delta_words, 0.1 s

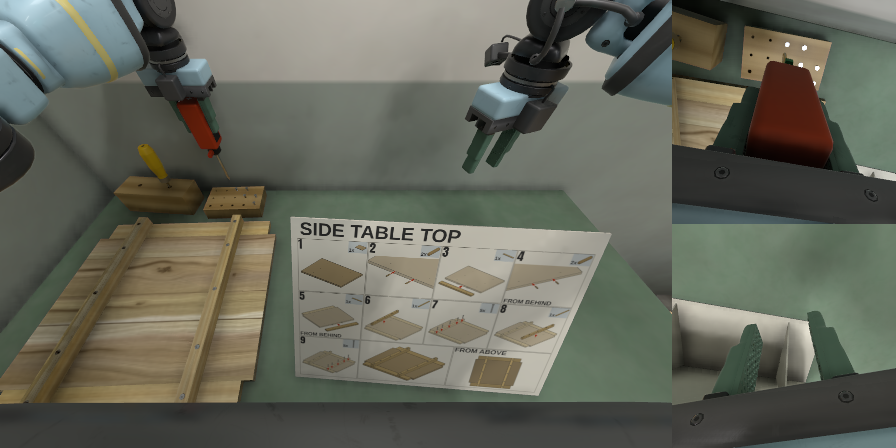R 250 252 350, 0 100 1, 94 0 34, 40. L -290 271 503, 0 100 7, 100 0 -1, 42. Base. Head 0 50. Camera 517, 0 77 64, 100 0 0

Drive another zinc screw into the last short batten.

R right 0 L left 4 down 16 away 9 tipaway 1 ccw 1 close 10 B500500500 E500500
